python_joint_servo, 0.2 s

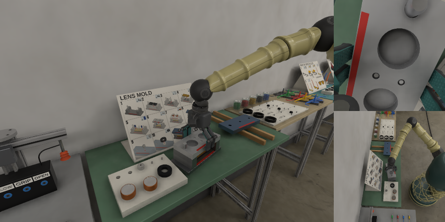R joints 131 26 51 109 -58 -64 -35, 678 -47 74, 0 1 -100, 99 13 0, 110. Torso joints 507. Camera 264 410 475, 75 -54 -38, -59 -81 -2
arm.servo_j([2.291, 0.458, 0.887, 1.903, -1.014, -1.121, -0.608])
arm.gripper.move(0.110)
torso.move(0.507)

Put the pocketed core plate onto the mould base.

arm.servo_j([2.292, 0.459, 0.887, 1.905, -1.013, -1.122, -0.608])
arm.gripper.move(0.112)
